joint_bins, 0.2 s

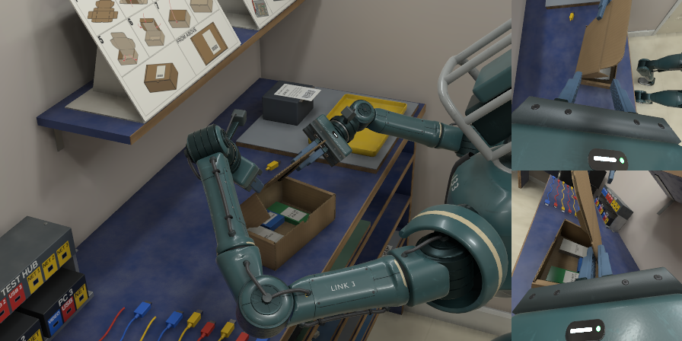R joints 58 34 -50 92 117 -49 -96, 525 -3 966, 13 97 -20, 72 5 69, 7. L joints 83 57 -51 93 113 -88 -51, 489 222 1050, 19 -65 -73, -98 -4 -22, 53. Torso joints 272. Base. Camera -375 1181 1851, 56 -64 -52, -77 -64 -4

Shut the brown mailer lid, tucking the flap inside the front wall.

110 132 134 144 118 141 95 9 155 104 111 155 94 112 179 123 128 128 128 128
